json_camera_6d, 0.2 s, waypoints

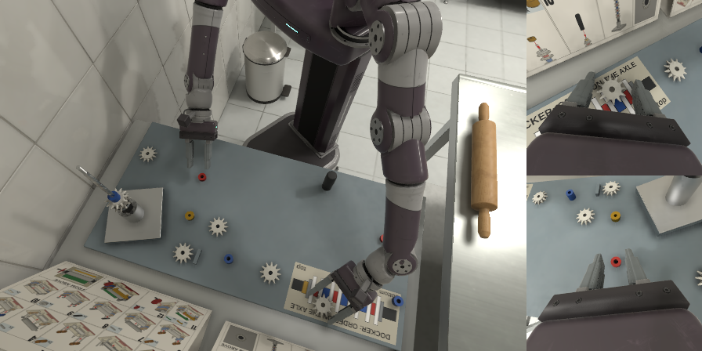R -183 -34 868, -6 95 30, -100 -8 2, 39. L 149 316 746, -63 65 43, -54 -76 35, 67. Base. Camera 849, 1 -42 -91
{"right": {"position": [-0.183, -0.034, 0.868], "rotation": [-0.044, 0.294, -0.955, -0.997, -0.075, 0.023], "gripper": 0.039}, "left": {"position": [0.149, 0.316, 0.746], "rotation": [-0.556, 0.007, -0.831, -0.540, -0.764, 0.354], "gripper": 0.067}, "base": [0.000, 0.000, 0.000]}

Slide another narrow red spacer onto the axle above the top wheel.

{"right": {"position": [-0.183, -0.034, 0.868], "rotation": [-0.044, 0.294, -0.955, -0.997, -0.075, 0.023], "gripper": 0.039}, "left": {"position": [0.149, 0.317, 0.749], "rotation": [-0.556, 0.007, -0.831, -0.542, -0.761, 0.356], "gripper": 0.067}, "base": [0.000, 0.000, 0.000]}
